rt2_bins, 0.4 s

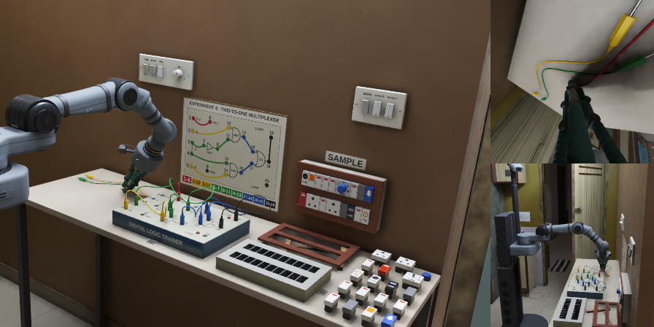R 706 102 27, 4 57 -82, -6 -82 -57, 14. Base. Camera -688 -1132 682, 84 46 -28, 49 -87 7

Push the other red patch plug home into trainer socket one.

0 127 121 156 97 127 132 255 128 128 128
